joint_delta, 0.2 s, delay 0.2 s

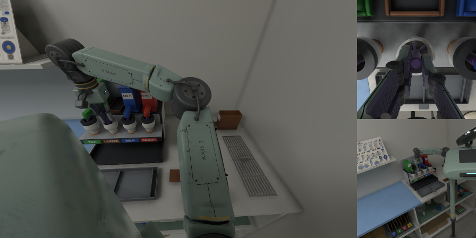R joints -39 116 -80 79 -74 102 -104, 320 559 238, 11 9 -99, 70 -71 1, 13. Torso joints 603. Base. Head 42 38. Camera 220 58 545, 59 53 -62, 67 -74 0

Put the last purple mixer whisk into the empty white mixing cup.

R502495497508497494503496
